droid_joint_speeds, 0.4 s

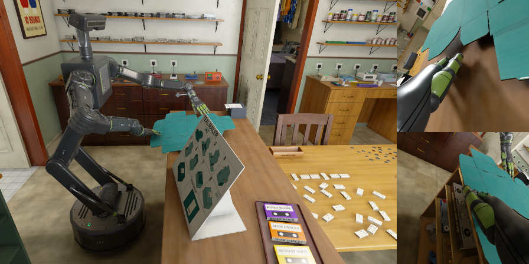R joints 60 70 -100 126 52 -21 6, 330 -161 842, 7 12 -99, 47 87 14, 29, tips 56 104 74, 26 142 99, 4 154 101, -18 145 97, -39 121 88. L joints 60 26 -48 41 90 -58 -74, 663 214 865, 21 -4 -98, -41 90 -13, 29, tips 55 -104 74, 27 -143 97, 4 -153 102, -17 -144 98, -40 -121 88. Torso joints 457. Base. Camera 503 -1401 1538, 9 89 -44, 100 -9 3

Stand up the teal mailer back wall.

[-0.01, -0.01, 0.00, 0.00, -0.01, 0.00, 0.01, 0.71, 0.000, 0.000, 0.000, 0.000, 0.000, 0.000, 0.000, 0.000, 0.000, 0.000, 0.000, 0.000, 0.000, 0.000, 0.000, -0.07, -0.26, 0.01, 0.05, -0.09, 0.21, 0.06, 0.70, 0.000, 0.000, 0.000, 0.000, 0.000, 0.000, 0.000, 0.000, 0.000, 0.000, 0.000, 0.000, 0.000, 0.000, 0.000, 0.000, 0.000, 0.000, 0.000]
